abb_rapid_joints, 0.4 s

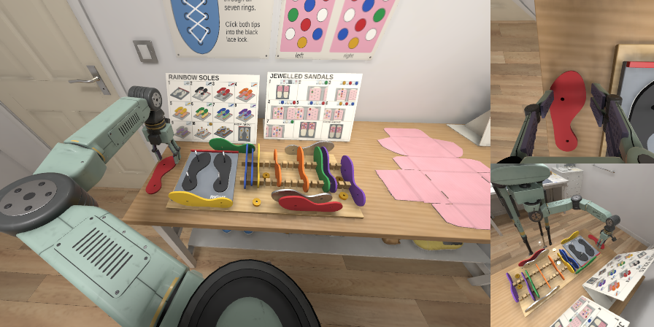R joints -74 101 89 78 83 94 -5, 719 348 36, 0 6 -100, 1 -100 -6, 64. Torso joints 584. Base. Head 3 45. Camera 238 4 496, 71 4 -71, 5 -100 0
MoveAbsJ [-73.9,101.1,88.6,78.1,82.6,93.8,-4.8], vmax, fine, tool0;
g_MoveTo 63.8;
Set_torso [583.7];
Set_base [0.0,0.0,0.0];
Set_head [2.9,45.0];

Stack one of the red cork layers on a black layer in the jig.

MoveAbsJ [-83.6,99.2,85.9,86.6,80.9,94.4,-8.2], vmax, fine, tool0;
Set_torso [584.5];
Set_base [-0.1,0.2,0.0];
